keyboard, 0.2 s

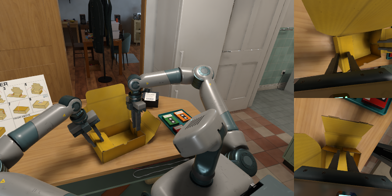R -28 654 837, 6 99 -8, 56 -10 -82, 26. L -213 656 713, 30 93 21, 78 -37 51, 35. Base. Camera 1631, 2 49 87, 100 -5 0

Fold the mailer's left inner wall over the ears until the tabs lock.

R> f1 z6 L> f16 k6 j9 z8
